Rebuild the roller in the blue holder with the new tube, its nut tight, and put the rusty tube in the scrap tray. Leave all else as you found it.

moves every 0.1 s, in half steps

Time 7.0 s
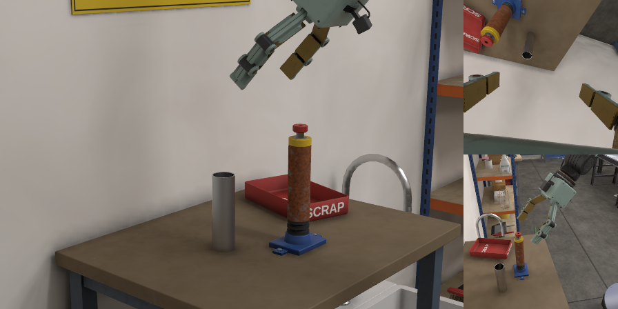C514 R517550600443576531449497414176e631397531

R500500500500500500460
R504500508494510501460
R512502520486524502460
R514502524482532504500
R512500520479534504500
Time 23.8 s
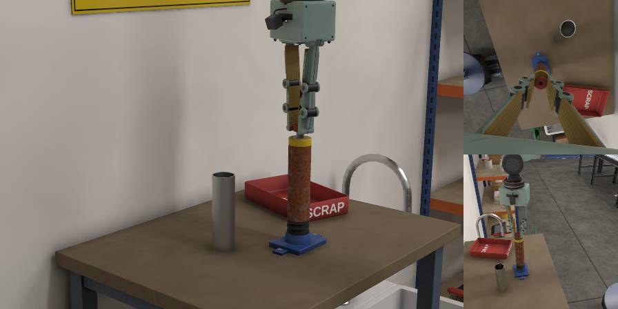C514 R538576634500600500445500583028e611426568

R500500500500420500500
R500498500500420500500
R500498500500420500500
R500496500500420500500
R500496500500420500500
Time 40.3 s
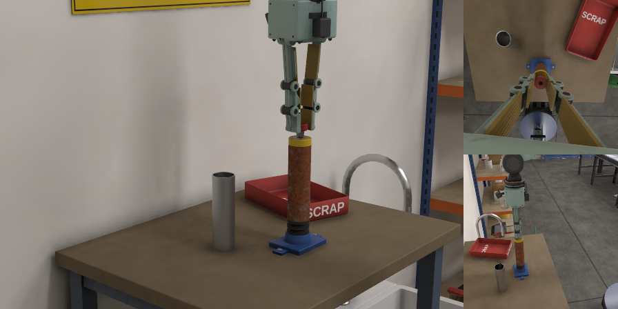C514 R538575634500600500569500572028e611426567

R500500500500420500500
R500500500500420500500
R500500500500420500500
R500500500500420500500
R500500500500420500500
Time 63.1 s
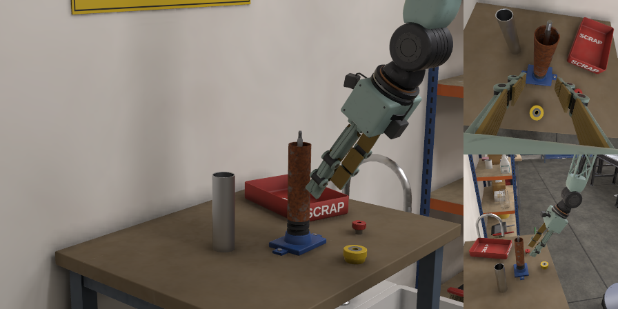C514 R550603623459583537567500574072e614421564

R443484547
R457506538
R470520528
R483518515
hold
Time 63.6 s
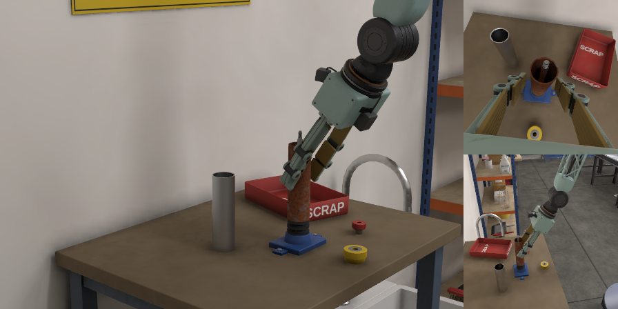C514 R540603632460584537567500574072e611426567

hold
hold
hold
R500500500500500500460
R500500500500500500460
R500500500500500500460
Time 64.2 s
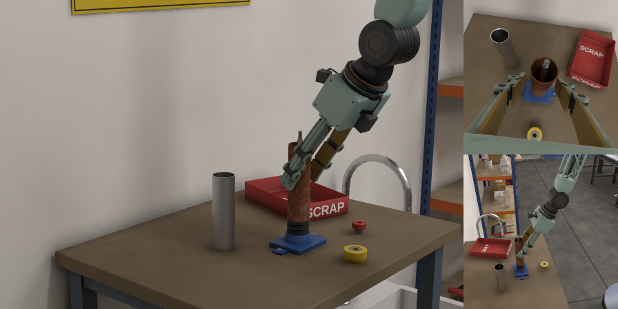C514 R540603632459583538567500574072e611426567

hold
hold
R500500500500500500460
R500500500500500500460
R500500500500500500490
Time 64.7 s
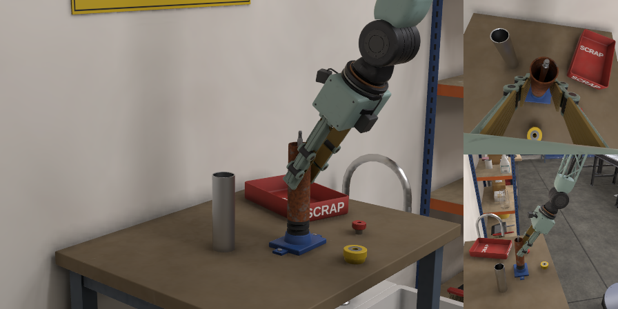C514 R540603632459583538567500574046e611426567

R500500500500500500490
R500500500500500500490
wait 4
R500472500
R500440500
R501408498
R500392500
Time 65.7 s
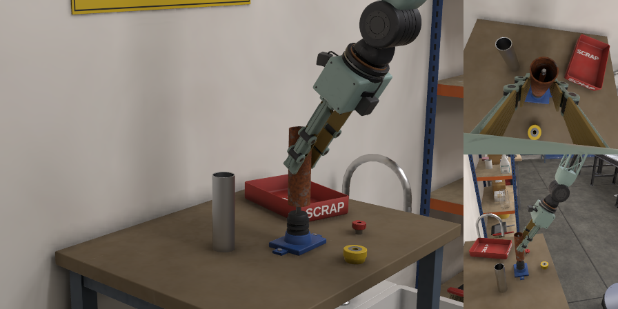C514 R540592632459583538567500574046e617419562

R500386500
R500386500
R499388502
R499388502
R500386503499504504500
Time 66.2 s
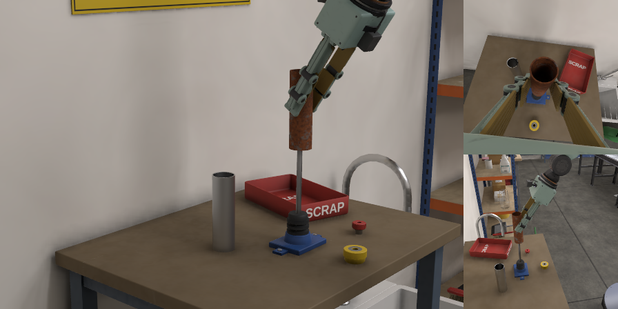C514 R540562632459583537567500574046e632403548

R499390507498512509500
R499406517492526517500
R498426532487540523500
R499458553482550529500
R499484566481554531500
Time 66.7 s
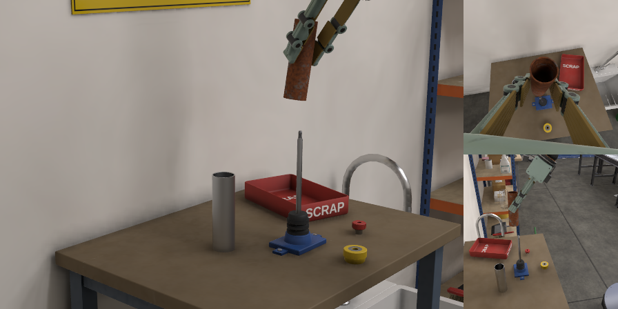C514 R540540639457581540584519551046e642397542

R503510571481554531500
R502526568482554532500
R505536568481554534500
R505544565481554534500
R506548561481554534500
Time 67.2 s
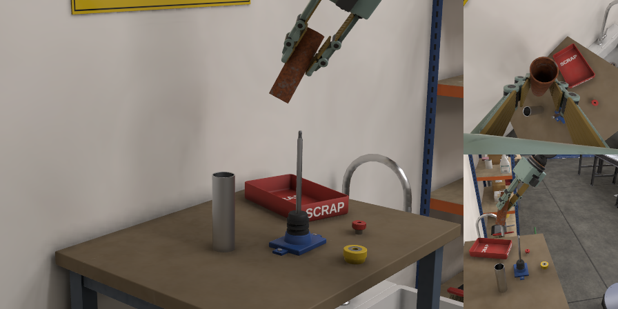C514 R540547657456577546586551498046e637403554

R505550558481554534500
R507552556480552535500
R503554554481550536500
R503558551481550536500
R503560551480550538500
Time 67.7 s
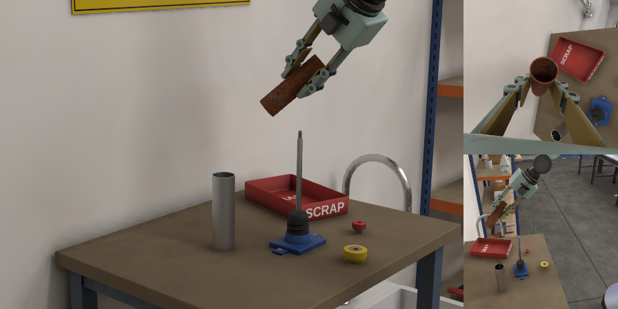C514 R540562672456572553553569450046e630414567

R503562551482550539500
R503562548481550541500
R502564545481550541500
R502566545481548541500
R502566545482548542500
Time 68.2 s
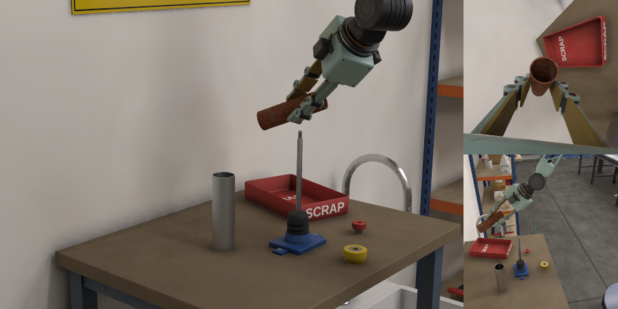C514 R541579685457567561496566425046e622427580

R502568542482548542500
R502570540482546542500
R501572537482546545500
R503574535484546546500
R502574532484544546500
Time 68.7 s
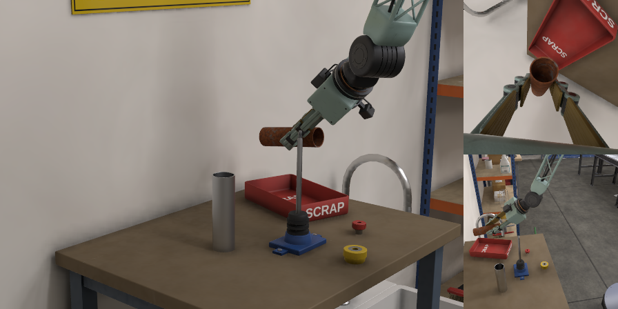C514 R541598697459560568440538430046e614445593

R500580528485542544500
R500584523486538540500
R499574514492526527500
R501558508497512513500
R502532501
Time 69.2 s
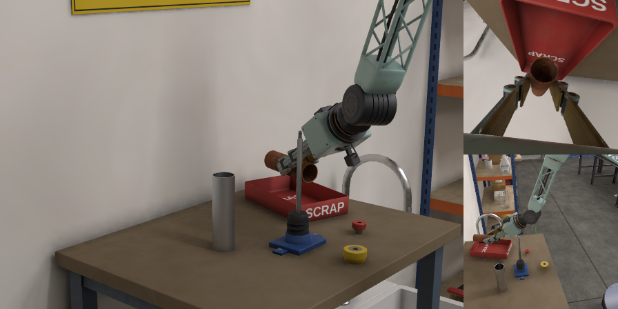C514 R541618703461556574415509448046e606464601

hold
hold
hold
R498524499
R498548499
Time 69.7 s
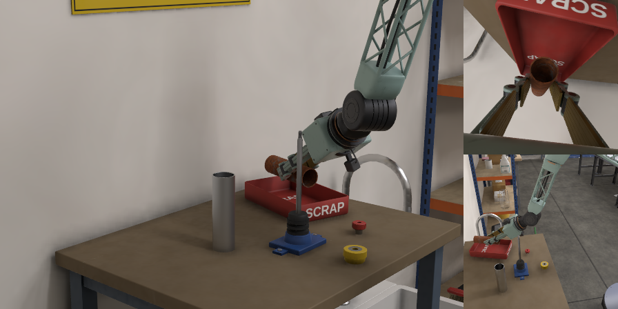C514 R541619703461556573415509448046e605466602

R500558500
R501550498
R501536498
R500526500
R501510498
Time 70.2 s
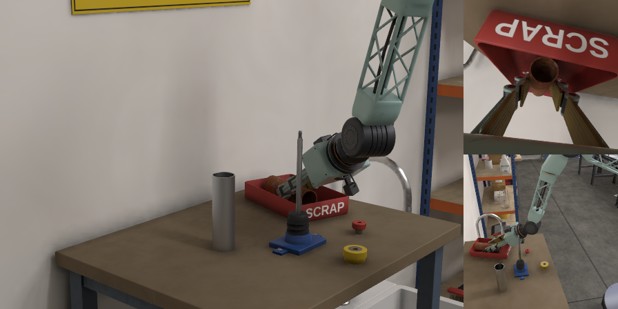C514 R541633703461556574415509448046e602477606

hold
hold
R500498500
R500500500500500500510
hold
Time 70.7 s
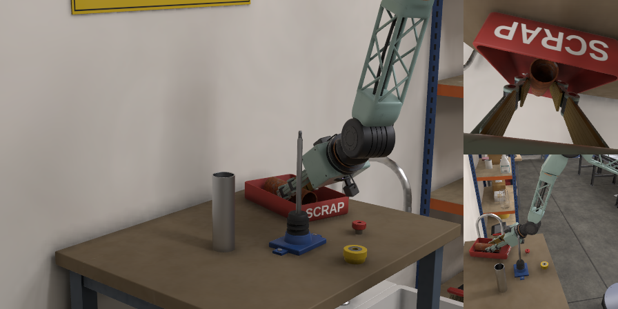C514 R541634703461556573415509448047e602477606

hold
hold
R500500500
hold
hold
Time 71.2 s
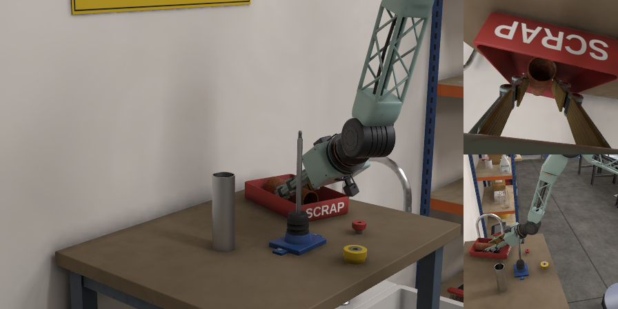C514 R541634703461556573415509448057e602477606

hold
hold
R503474492
R508444483501500498519
R511416473505492491500
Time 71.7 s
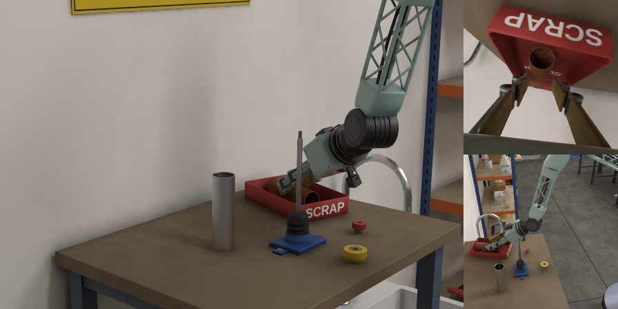C514 R542628701461555574415510448056e603472604

R512408469506482479500
R510408465509472466500
R506412464513462457500
R501420463517456452500
R499422459517454452500
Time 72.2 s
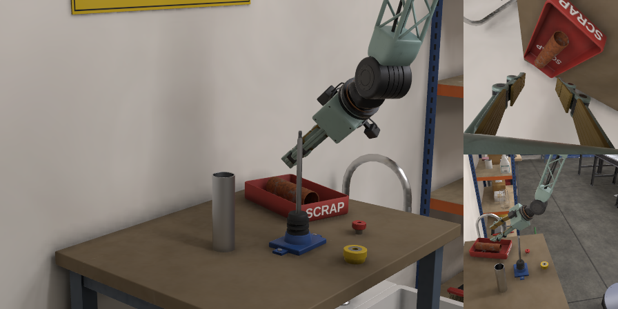C514 R544602690459560569445544429075e611448593

R497426452517454452500
R493428451518452455500
R490432449519452456500
R487436446519452456500
R483440441518450458500
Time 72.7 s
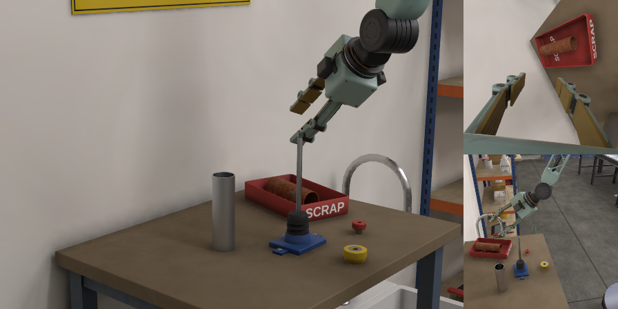C514 R542583676456565561502569428075e619429579

R482444440519450459500
R480448438521448461500
R474452436520448462500
R474458433520448462500
R471464431521446463500
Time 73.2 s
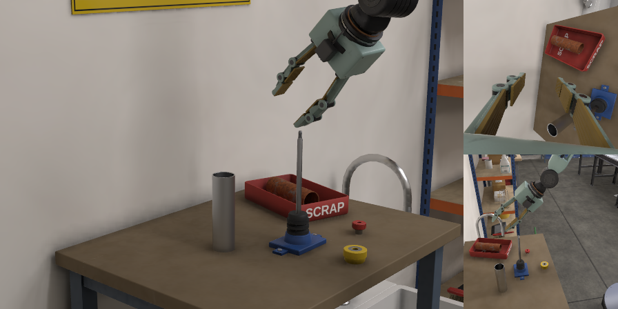C514 R536571659453570554557570458075e623416566

R466470430520446465500
R465474431520446468500
R461484431520446468500
R459490432522446469500
R457500432522444469500
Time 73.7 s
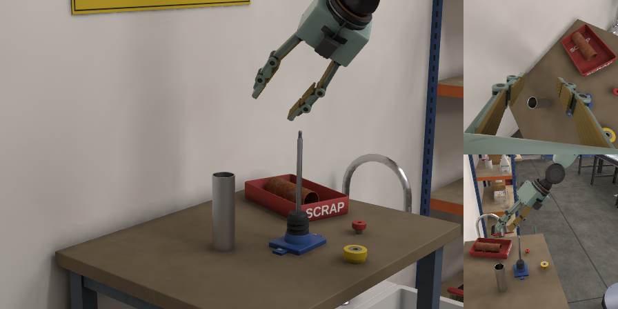C514 R526566640451575545586551509075e623410555

R455510434522444469500
R452522439524444470500
R451532443524444473500
R452546452524446473500
R454558461524446473500
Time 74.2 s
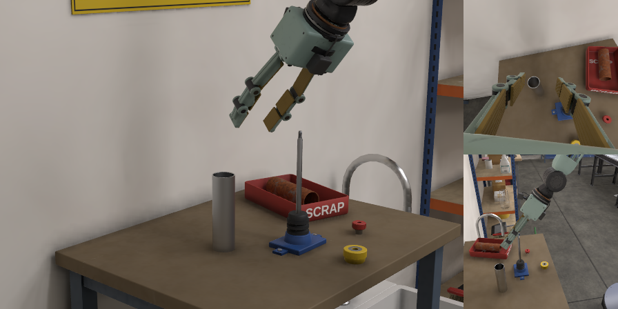C514 R514574626451579537577519561075e615414551

R457570474523448475500
R463576486519456479500
R471568495513472487500
R480554499507486495500
R492526501
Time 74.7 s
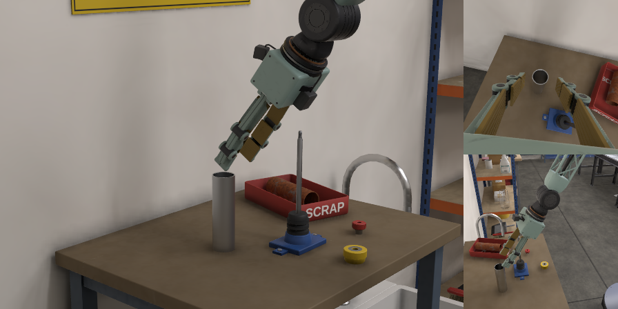C514 R507591624453581534558500582076e602425556

R497508500
hold
hold
R495520503500500500500
R489542507
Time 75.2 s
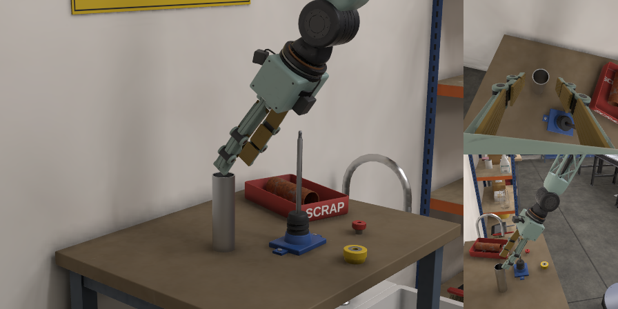C514 R506594624452581534558500582075e601427557

R483564512
R483568512
R484564510
R486556512
R488544509
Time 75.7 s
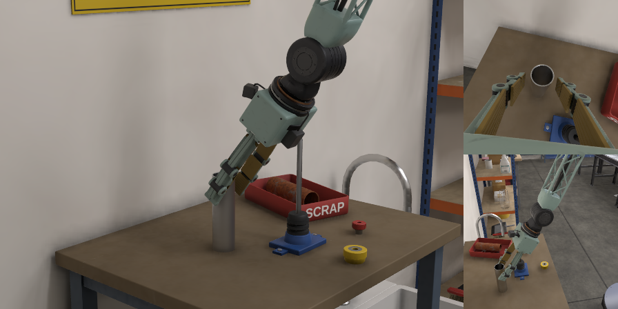C514 R501611628453581534558500582076e592440564

R492534507
R496518502
hold
hold
R500500500
R500500500500500500460
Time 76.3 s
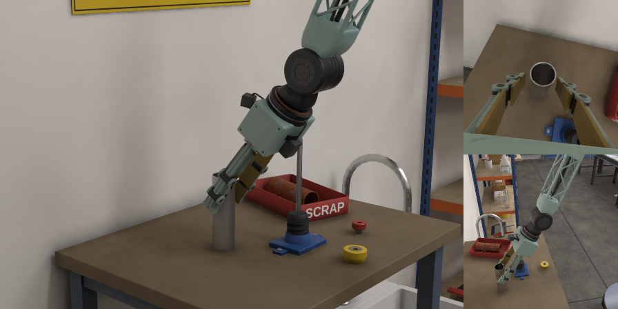C514 R500614628452581534558500582075e589444565

R500500500500500500460
R500500500500500500460
hold
R500500500500500500460
R500500500500500500460
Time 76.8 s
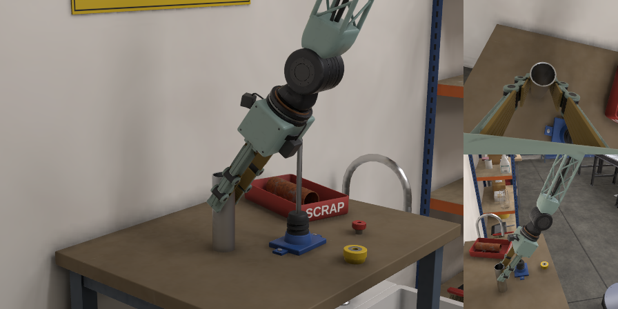C514 R500614628452581534558500582046e589444565

R500500500500500500490
R500500500500500500490
R500500500500500500490
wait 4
R500472500
R500444500
R503412500
